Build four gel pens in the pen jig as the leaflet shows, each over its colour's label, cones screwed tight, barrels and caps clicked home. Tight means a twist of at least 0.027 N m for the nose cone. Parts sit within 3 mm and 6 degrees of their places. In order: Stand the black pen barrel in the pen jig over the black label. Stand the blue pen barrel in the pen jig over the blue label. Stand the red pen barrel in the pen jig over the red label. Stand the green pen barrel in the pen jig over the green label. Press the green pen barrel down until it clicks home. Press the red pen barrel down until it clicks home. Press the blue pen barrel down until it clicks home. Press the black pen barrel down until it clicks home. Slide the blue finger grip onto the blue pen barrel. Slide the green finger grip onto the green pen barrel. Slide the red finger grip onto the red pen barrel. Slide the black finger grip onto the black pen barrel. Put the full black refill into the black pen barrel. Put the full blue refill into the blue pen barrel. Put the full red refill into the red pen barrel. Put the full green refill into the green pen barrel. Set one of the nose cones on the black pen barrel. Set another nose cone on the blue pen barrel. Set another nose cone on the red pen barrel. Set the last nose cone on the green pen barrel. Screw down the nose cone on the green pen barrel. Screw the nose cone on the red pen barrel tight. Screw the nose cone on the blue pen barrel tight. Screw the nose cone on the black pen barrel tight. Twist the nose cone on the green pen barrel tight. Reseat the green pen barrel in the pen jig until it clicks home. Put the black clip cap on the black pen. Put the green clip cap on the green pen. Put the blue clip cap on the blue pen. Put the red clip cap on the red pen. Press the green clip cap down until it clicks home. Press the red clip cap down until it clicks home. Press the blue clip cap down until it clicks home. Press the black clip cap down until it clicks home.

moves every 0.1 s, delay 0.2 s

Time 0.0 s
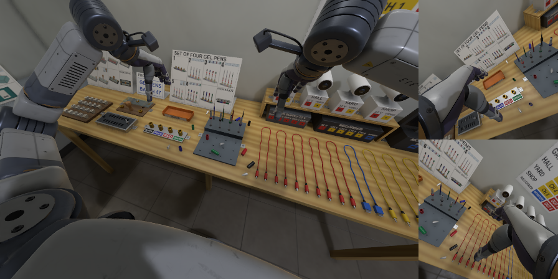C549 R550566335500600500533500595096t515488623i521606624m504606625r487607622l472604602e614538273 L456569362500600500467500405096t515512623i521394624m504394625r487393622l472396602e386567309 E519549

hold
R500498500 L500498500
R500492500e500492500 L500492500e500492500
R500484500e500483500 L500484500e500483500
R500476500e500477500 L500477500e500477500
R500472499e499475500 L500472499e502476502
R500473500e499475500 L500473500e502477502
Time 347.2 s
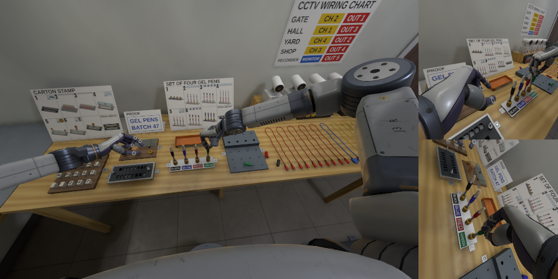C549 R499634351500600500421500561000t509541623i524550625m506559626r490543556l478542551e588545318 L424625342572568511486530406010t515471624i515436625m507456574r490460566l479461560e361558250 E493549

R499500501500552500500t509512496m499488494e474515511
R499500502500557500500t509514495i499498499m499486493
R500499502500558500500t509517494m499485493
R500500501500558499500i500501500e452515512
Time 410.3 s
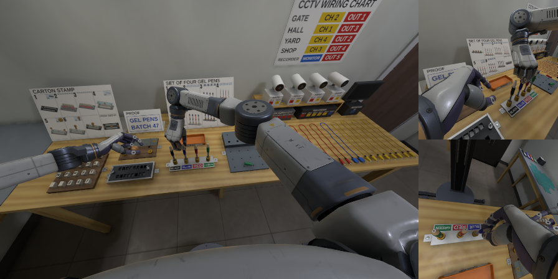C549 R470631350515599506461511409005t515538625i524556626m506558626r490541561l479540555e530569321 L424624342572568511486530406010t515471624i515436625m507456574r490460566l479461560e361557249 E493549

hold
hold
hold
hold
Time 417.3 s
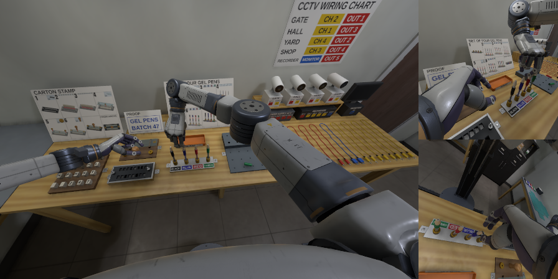C549 R470624350500600500486500401019t515530624i524564626m507564626r490540566l479539559e526568320 L424625342572568511486530406010t515471624i515436625m507456574r490460566l479461560e361558250 E493549

R500516500
R500514500
R500512499
hold
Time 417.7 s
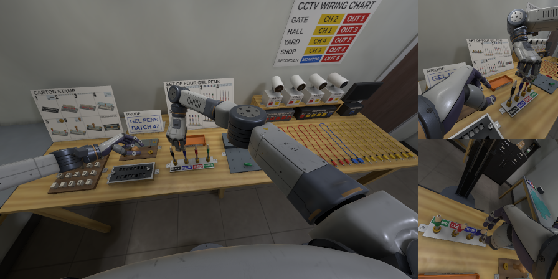C549 R470632350500600500486500401019t515530624i524564626m507564626r490540566l479539559e524572318 L424625342572568511486530406010t515471624i515436625m507456574r490460566l479461560e361558250 E493549

R500503500
R500500501
hold
hold
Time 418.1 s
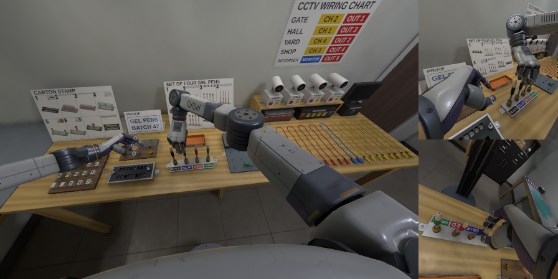C549 R470634349500600500486500401019t515530624i524564626m507564626r490540566l479539559e524573318 L424625342572568511486530406010t515471624i515436625m507456574r490460566l479461560e361558250 E493549

Rt500505500i500495500m500494500
hold
Rt500505500i500494500m500494500
Rt500504500i500494500m500494500
Rt500504500i500494500m500499499
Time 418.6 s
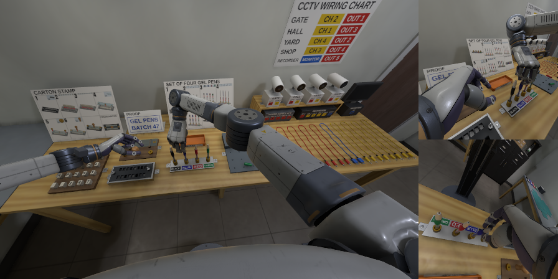C549 R470634350500600500486500401010t515534624i524559626m507559626r490540566l479539559e524573318 L424625342572568511486530406010t515471624i515436625m507456574r490460566l479461560e361558250 E493549

Rt500504500i500498499
Rt501503499i499497499m499496499
Rt501507497i499495498m499492498r500500498l500500499
Rr500500497l500500497
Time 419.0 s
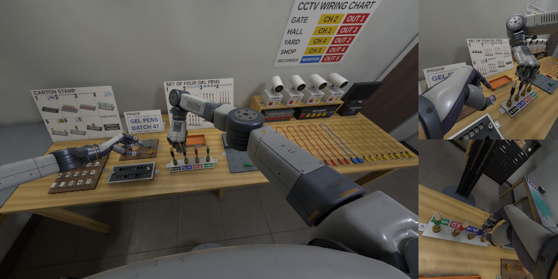C549 R470634350500600500486500401005t515537625i524556626m506558626r490540566l479539559e524573318 L424625342572568511486530406010t515471624i515436625m507456574r490460566l479461560e361558250 E493549

Rr500500497
Rm500495497r500500497l501500497
R500501501t501507498m500495498r500500497
R500501501500511500500r500500497l501501498e517498506
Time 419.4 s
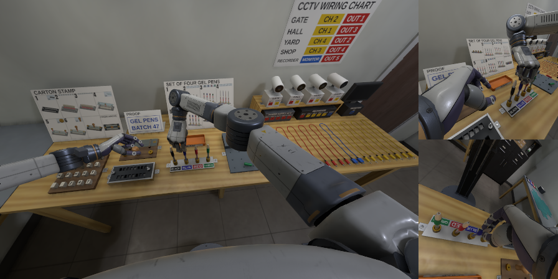C549 R470634350500600500486500401003t515537624i524555626m506556626r490540563l479539556e524573318 L424625342572568511486530406010t515471624i515436625m507456574r490460566l479461560e361558250 E493549

R501501501501531500500r500500497l500500498
R502501501500546500500t500509497i498495498m500495498l500500498
R502501501500553501500t500510497i498494498r500501498l500501498e572506512
R501501501500554501500m500494497r500501498
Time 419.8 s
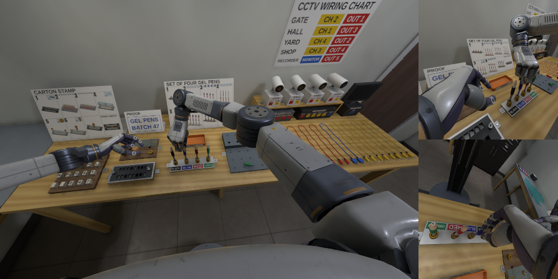C549 R470634350501600501461501408003t515537624i524555626m506556626r490540559l479540554e532573321 L424625342572568511487530406010t515471624i515436625m507456574r490460566l479461560e361558250 E493549

R501501500500554501500t501510497l500501499
R501501500500551501500i498493497r499501499l500501499e550491500
R501500500500547501500e537476501
R501500500500542501500
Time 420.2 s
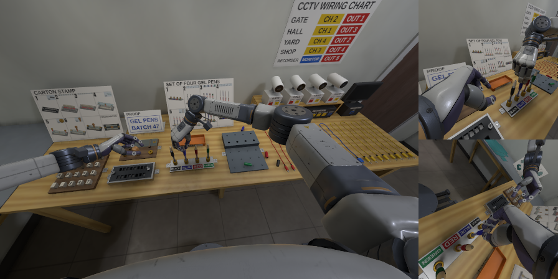C549 R470634350501600500406501467003t515538624i524556626m507555625r490541557l479541552e563573324 L424625342572568511487530406010t515471624i515436625m507456574r490460566l479461560e361558250 E493549

R501501500500539501500m499495498r500502499
R500500500500536501500e509480500
R500501500500533501500e507496499
R500501500500534500500e503508499
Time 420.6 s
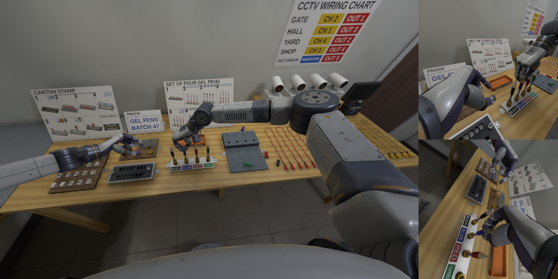C549 R470634349501600500401501516003t515537624i524556625m506555625r490543556l478542551e569564324 L424625342572568511486530406010t515471624i515436625m507456574r490460566l479461560e361558250 E493549

R501501500500537500500
R500500501500539500500
R500501501500543500500
R499501500500549500500
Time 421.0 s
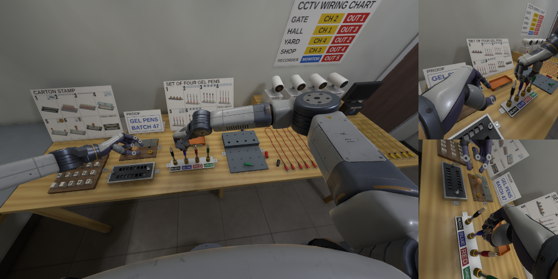C549 R470634349500600500420500561003t515537624i524555625m506555625r490543556l478542551e570564324 L424625342572568511486530406010t515471624i515436625m507456574r490460566l479461560e361558250 E493549

R500500500500553500500t501509497i499494498m500497499e465514501
R499500500500553500500t501511497i499493498m500496499
R499501501500553499500e453510498
R499501500500553499500t501511496
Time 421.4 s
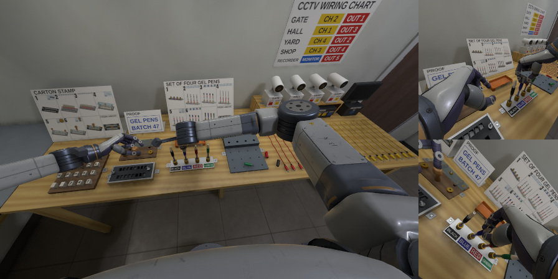C549 R470635349499600499477500597003t515537624i524555625m506555625r490543556l478542551e561571324 L424625342572568511486530406010t515471624i515436625m507456574r490460566l479461560e361558250 E493549

R500501500500553499500i499495498
R500501500500551499500e455512490
R500501500499534499500
R500501500499514499500
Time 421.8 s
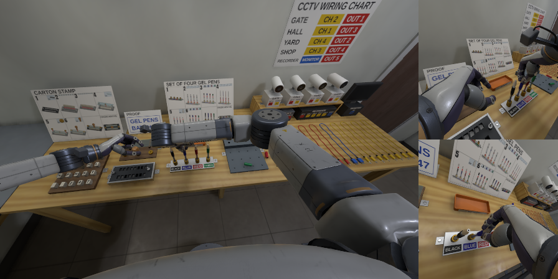C549 R470635349499600500549500587003t514536624i524553625m506555626r490543556l478542551e543577323 L424625342572568511486530406010t515471624i515436625m507456574r490460566l479461560e361558250 E493549

hold
R501501499500500500500i499498499
R500501500t502512496i499497499m500495498
hold
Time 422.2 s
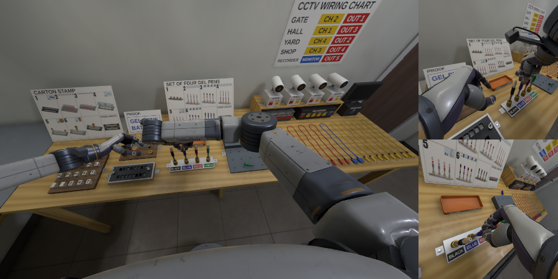C549 R470634349500600500566500575003t514536624i524553625m506555626r490543556l478542551e535578321 L424625342572568511486530406010t515471624i515436625m507456574r490460566l479461560e361558250 E493549

Rt501507498i499498499m500497499
Rt500501500i500499500m499500500
Rt500498500i500502500m500502500
Rt500496500i500504500m500504500
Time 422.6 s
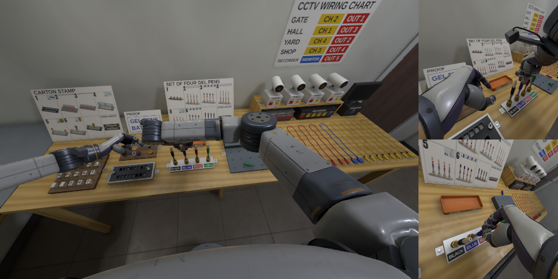C549 R470634349500600500566500575004t514535624i524554625m506555626r490543556l478542551e535578321 L424625342572568511486530406010t515471624i515436625m507456574r490460566l479461560e361558250 E493549

Rt501494500i501508500m500508500r500499502l500499501
Ri500508500m500506500r500497503
Rt501499500i500505500r500497504l500498505
Rr500499506
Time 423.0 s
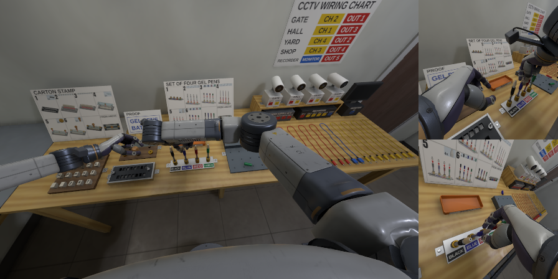C549 R470635349500600500566500575015t514530624i524560625m506562626r490542557l478541552e535578320 L424625342572568511486530406010t515471624i515436625m507456574r490460566l479461560e361558250 E493549

R500500500500491500500
R500500500500471500500r500500502l501500502
R501499500500455500500r500500502l501500502
R502499500500448500500m500499499r500500502e545486509
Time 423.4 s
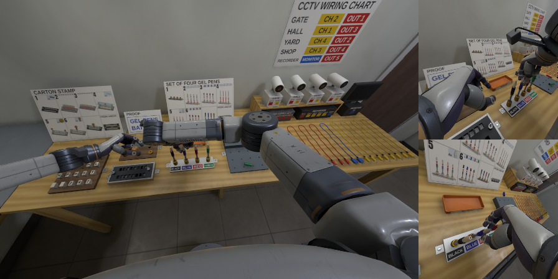C549 R470635349500600500553500585018t515530624i524563625m506563626r490540563l478539557e539577322 L424625342572568511487530406010t515471624i515436625m507456574r490460566l479461560e361558250 E493549

R502500500500447500500r500500502l500500502
R501500500500446501500e547484504
R501500500500447501500r500500501
R501499500500447501500
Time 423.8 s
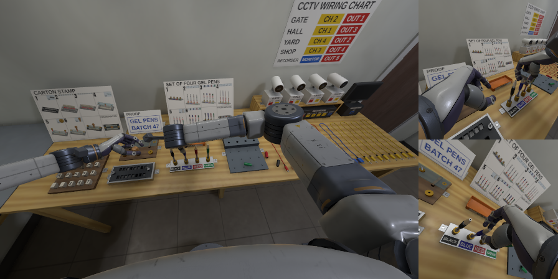C549 R470635349501600500491500600017t515530624i524563625m506562625r490540565l479539559e552573324 L424625342572568511486530406010t515471624i515436625m507456574r490460566l479461560e361558250 E493549

R501500501500450500500e531487498
R501499501500455501500e517478500
R500500501499460501500
R500499502499463501500
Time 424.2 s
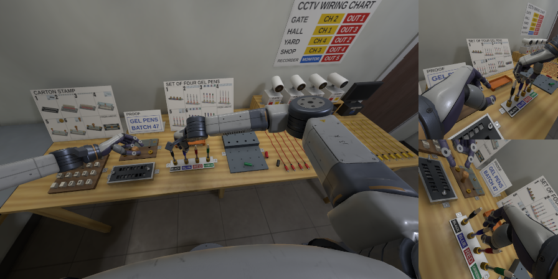C549 R470635349501600500428500569017t515530624i524563625m506562625r490540566l478539559e567568324 L424625342572568511486530406010t515471624i515436625m507456574r490460566l479461560e361558250 E493549

R499499502500466501500
R500499502500467501500
R500500501500466500500e498530497
R499500501500462500500e490546495
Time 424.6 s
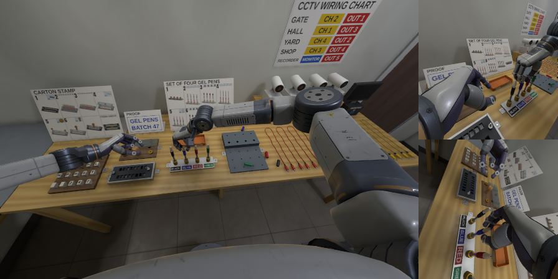C549 R470634349500600500402500520017t515530624i524563625m506562625r490540566l478539559e570563324 L424625342572568511486530406010t515471624i515436625m507456574r490460566l479461560e361558250 E493549

R500501500500458500500
R500501501500453500500
R499499501500449500500
R498500500500447500500
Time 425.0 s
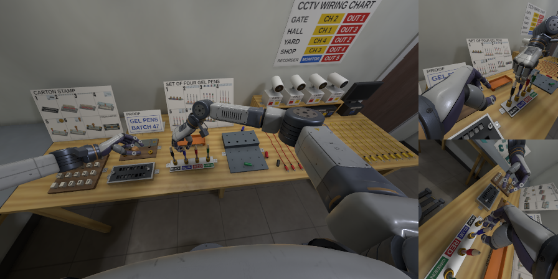C549 R470634349500600500407500463017t515530624i524563625m506562625r490540566l478539559e562577323 L424625342572568511486530406010t515471624i515436625m507456574r490460566l479461560e361558249 E493549

R499500500500447500500
R499500501501447499500e429485492
R499500501501450499500
R499499501501466499500
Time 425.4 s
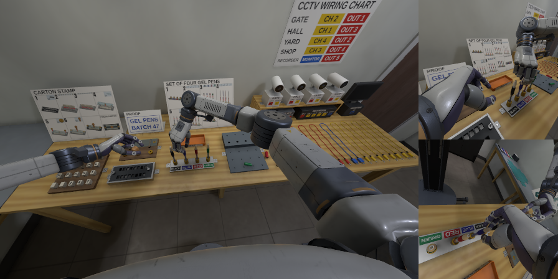C549 R470635349499600499448499414017t515530624i524563625m506562625r490540566l478539559e545578322 L424625342572568511486530406010t515471624i515436625m507456574r490460566l479461560e361558249 E493549

hold
R502499501501497498500
hold
R501500501
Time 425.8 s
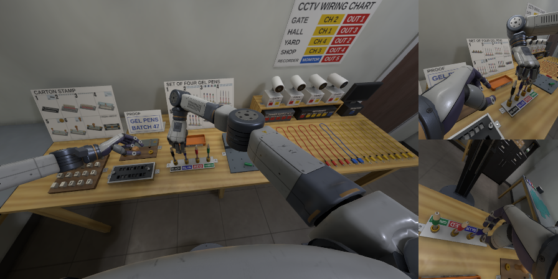C549 R470635349499600499485499401017t515530624i524563625m506562625r490540566l478539559e524574318 L424625342572568511486530406010t515471624i515436625m507456574r490460566l479461560e361558250 E493549

hold
Rt500505500i500496500m500496500
hold
Rt500505500i500496500m500496500
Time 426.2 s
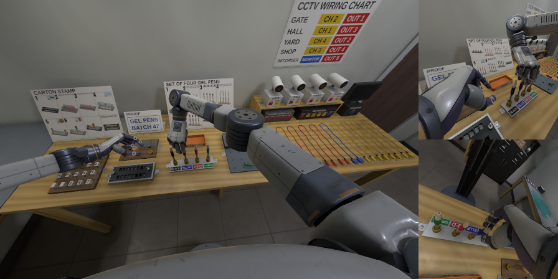C549 R470635350500600500485500401015t515532624i524562625m506561625r490540566l478539559e524573318 L424625342572568511486530406010t515471624i515436625m507456574r490460566l479461560e361558250 E493549

Rt500505500i500495500m500496500
Rt500505500m500501500
Rt500505500i500495500m500501500
Rt500503499i499499500m500498500
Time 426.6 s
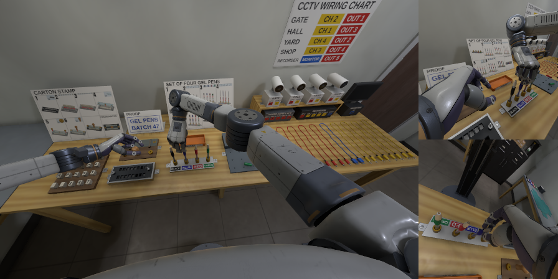C549 R470634350500600500485500401006t515537625i524557626m506558625r490540566l478539559e524573318 L424625342572568511486530406010t515471624i515436625m507456574r490460566l479461560e361558250 E493549

Rt501506497i498497498m500494498r500500498l501500499
Rt501507497m500494498r500500497l501500497
Rr500500497
R500500500500509500500r500500497l501500497
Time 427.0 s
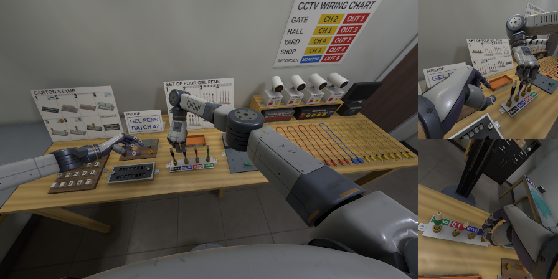C549 R470634350500600500485500401004t515538624i524556625m507558625r490540565l479539559e524573318 L424625342572568511486530406010t515471624i515436625m507456574r490460566l479461560e361558250 E493549

R500500501501528500500r500500497
R501500501500545500500t500508498i500496499r500500497l500500498e567507515
R502500500500552501500
R502500500500554501500t500508497m499494497r500501497l500500498
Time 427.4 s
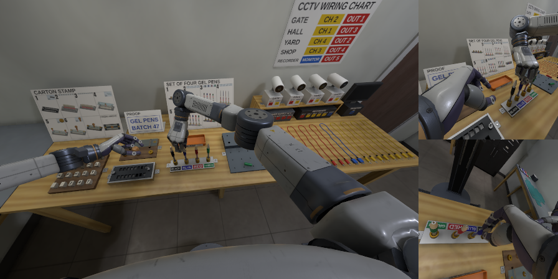C549 R470635350501600501454501411004t515538624i524557625m507558625r490540561l479539555e538575322 L424625342572568511487530406010t515471624i515436625m507456574r490460566l479461560e361558250 E493549

R500500500500554501500t501509497i499495499m499493497l500501498e562501501
R500500500500551501500r500501498
R500500499500546501500t501509497i498494498m500493497r500501498l500501499e539482500
R500500500500543501500l500501499
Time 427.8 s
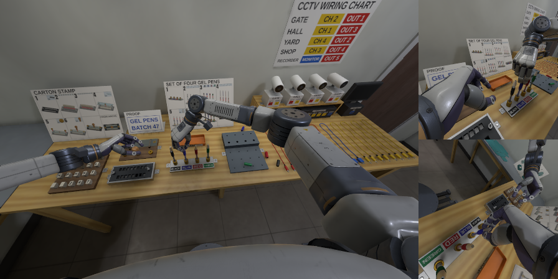C549 R470635350501600500409501458002t515539624i525556626m506557625r490541558l479540553e558577323 L424625342572568511486530406010t515471624i515436625m507456574r490460566l479461560e361558250 E493549

R500500500500539501500m500495498r499501499l500501499
R499500500500535501500e509471502
R500500500500532501500
R500500500500533500500
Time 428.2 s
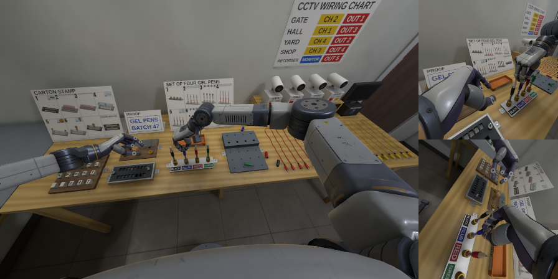C549 R470635349500600500402500520003t515539624i524556625m506557625r490542556l478541551e570566324 L424625342572568511486530406010t515471624i515436625m507456574r490460566l479461560e361558250 E493549

R500500500499535500500t500507498i499497499m500496498r500501499
R499500501500537500500i499496499m500495498
R499500501500541500500t501509497i499495498e487511501
R499500501500547500500t501510497
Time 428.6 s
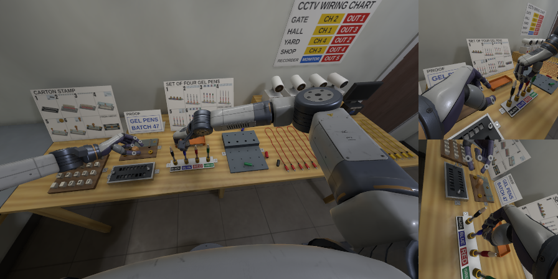C549 R470634349500600500418500558003t515538624i524556625m506557625r490542556l478541551e570562324 L424625342572568511486530406010t515471624i515436625m507456574r490460566l479461560e361558250 E493549

R499500501500551500500t501511496i498495498e468511502
R499500501500553500500
R499500501500554499500e454511499
R499500501500553499500
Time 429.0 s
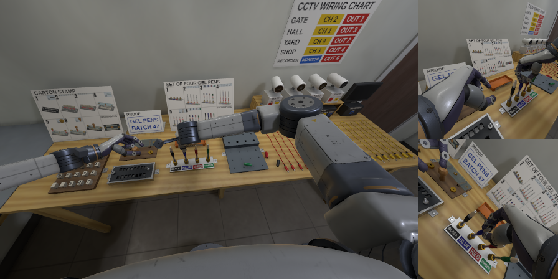C549 R470635349499600500480500598003t515538624i524555625m506557625r490543556l478541551e558569325 L424625342572568511486530406010t515471624i515436625m507456574r490460566l479461560e361558250 E493549

R500500501500554499500e452513493
R500500501500553499500
R500499500500540499500
R500500500500520499500
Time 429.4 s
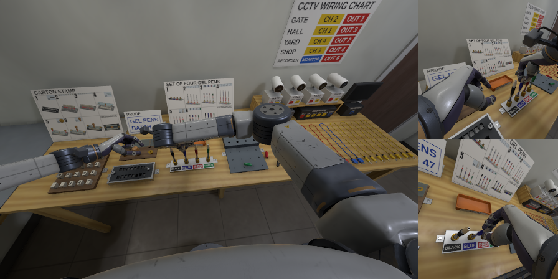C549 R470635349499600500552500586003t514538624i523555625m506556625r490543556l478541551e539574322 L424625342572568511486530406010t515471624i515436625m507456574r490460566l479461560e361558250 E493549

hold
hold
hold
Rt502508497i500498499m500496498
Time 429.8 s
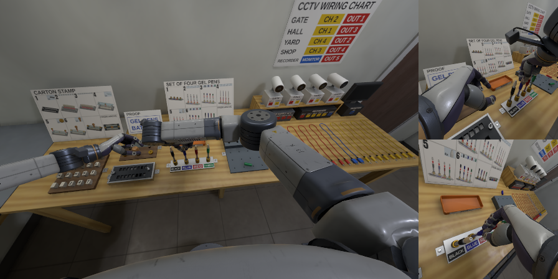C549 R469635349500600501566500575003t514538624i523555625m506557625r490543556l478541551e534576321 L424625342572568511486530406010t515471624i515436625m507456574r490460566l479461560e361558250 E493549

Rt501502500i500499500m500499500
Rt500499500i500501500m500501500
Rt500497500i500503500m500504500
Rt500495500i500506500m500506500r500500501
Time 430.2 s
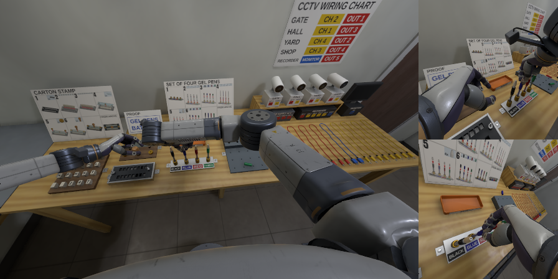C549 R470635349500600501566499575005t514536625i524555625m506557626r490543556l478541551e534576321 L424625342572568511486530406010t515471624i515436625m507456574r490460566l479461560e361558250 E493549

Rt501495499i500507500m500505500r500497503l500499504
Ri500504500r500498506l500499503
Rt501499500r500499504l501498506
R500500500500496500500r500500503l501499504
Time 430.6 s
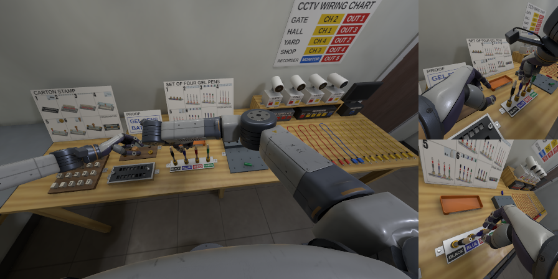C549 R470635349500600500566500575016t514531624i524562625m506562625r490541558l478541553e534576321 L424625342572568511486530406010t515471624i515436625m507456574r490460566l479461560e361558250 E493549

R500500500500478500500r500500502l501499504e519491506
R501500500500459500500r500500502
R502500500499449500500r500500502e544483510
R502500500499447500500r500500502
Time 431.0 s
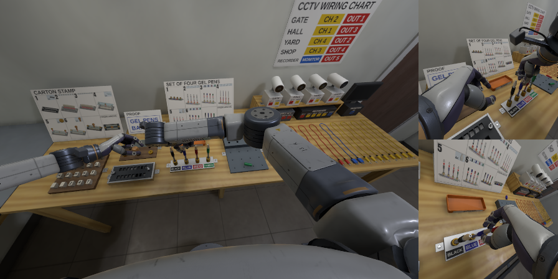C549 R470635349500600501550499587017t515530624i524562625m506563625r490540563l479539558e537575322 L424625342572568511487530406010t515471624i515436625m507456574r490460566l479461560e361558250 E493549

R501499500500447501500r500500502e546486504
R501500500500447501500
R501500500500448501500e541487499
R501500500500449500500
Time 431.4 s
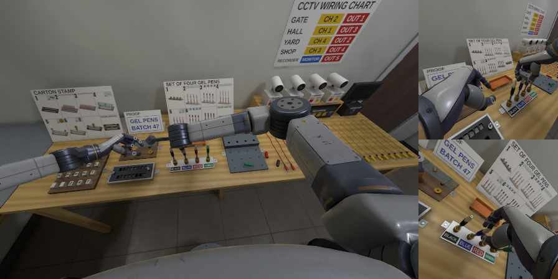C549 R470635349500600500470500595017t515531624i524562625m506563625r490540565l479539559e559568325 L424625342572568511486530406010t515471624i515436625m507456574r490460566l479461560e361558250 E493549

R500499501500454501500e521482499
R500500501499459501500e511478500
R500499501499464501500
R500499502500467501500
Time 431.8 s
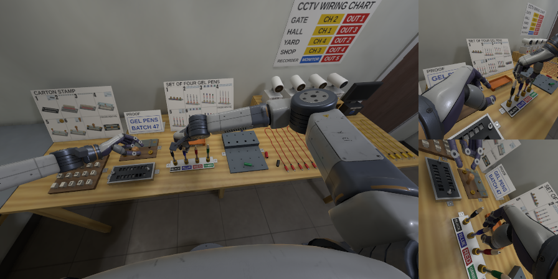C549 R470635349501600500422500562017t515531624i524562625m506563625r490540566l479539559e567563324 L424625342572568511486530406010t515471624i515436625m507456574r490460566l479461560e361558250 E493549

R500499502500469501500
R500500502500469500500e500523499
R499500501500466500500e497542497
R499501500500462500500e490549495
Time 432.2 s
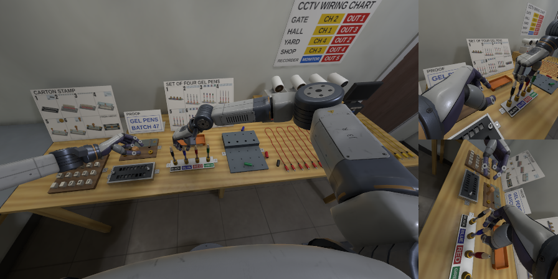C549 R470634349500600500402500520017t515531624i524562625m506563625r490540566l479539559e569559324 L424625342572568511486530406010t515471624i515436625m507456574r490460566l479461560e361558250 E493549

R500501500500458500500
R500500501500453500500
R499500501500449500500
R499500500500448500500
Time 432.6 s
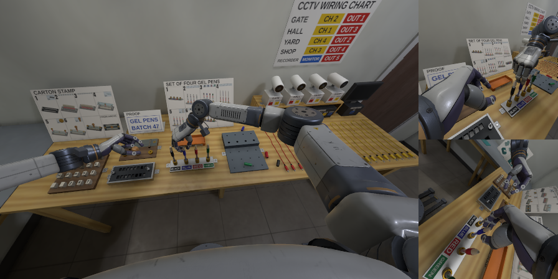C549 R470634350500600500409500458017t515531624i524562625m506563625r490540566l479539559e560576323 L424625342572568511486530406010t515471624i515436625m507456574r490460566l479461560e361558250 E493549

R499501500500447500500e434490496
R499500500501447499500
R499499501501453499500
R499499500501472499500
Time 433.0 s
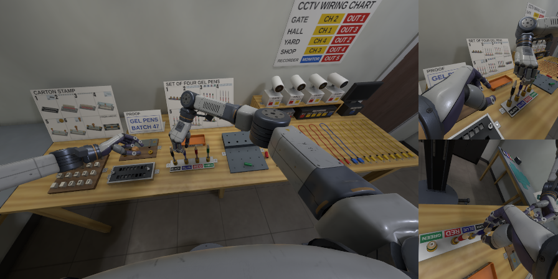C549 R470635349499600500461499408017t515531624i524562625m506563625r490540566l479539559e536575321 L424625342572568511486530406010t515471624i515436625m507456574r490460566l479461560e361558249 E493549

R500499501501489499500
R502499502
hold
Rt500503500i500499500m500497500
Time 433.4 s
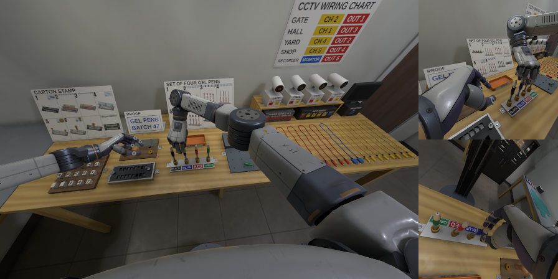C549 R470634349499600500485499401017t515531624i524562625m506563625r490540566l479539559e525573318 L424625342572568511486530406010t515471624i515436625m507456574r490460566l479461560e361558250 E493549

Rt500505500i500496500m500495500
Rt500505500m500495500
Rt500505500i500496500m500495500
Rt500505500i500496500m500494500
